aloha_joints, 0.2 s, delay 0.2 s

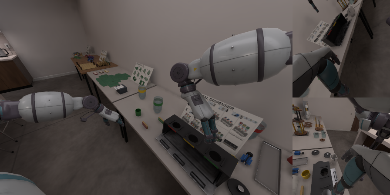R joints 142 18 -121 103 -50 103 52, 564 -83 335, 13 -29 -95, -91 -42 0, 108, tips 22 -6 154, 30 123 155, 5 122 155. L joints 64 88 -62 113 108 -40 -67, 558 438 109, 21 7 -97, -31 95 1, 59, tips 21 -3 153, 21 -112 154, 9 -54 93. Torso joints 481. Base. Camera 197 35 683, 76 33 -56, 39 -92 0
[1.114, 1.531, -1.085, 1.964, 1.891, -0.697, -1.174, 0.50, 0.021, -0.003, 0.153, 0.021, -0.112, 0.154, 0.009, -0.054, 0.093, 2.470, 0.306, -2.118, 1.799, -0.868, 1.790, 0.906, 0.91, 0.022, -0.006, 0.154, 0.030, 0.123, 0.155, 0.005, 0.122, 0.155, 0.481, 0.000, 0.000, 0.000]

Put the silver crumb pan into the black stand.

[1.115, 1.530, -1.085, 1.964, 1.888, -0.698, -1.171, 0.50, 0.021, -0.004, 0.153, 0.021, -0.112, 0.154, 0.009, -0.055, 0.092, 2.467, 0.449, -2.160, 1.788, -0.787, 1.758, 1.054, 0.91, 0.022, -0.006, 0.154, 0.030, 0.123, 0.155, 0.005, 0.122, 0.155, 0.481, 0.000, 0.000, 0.000]
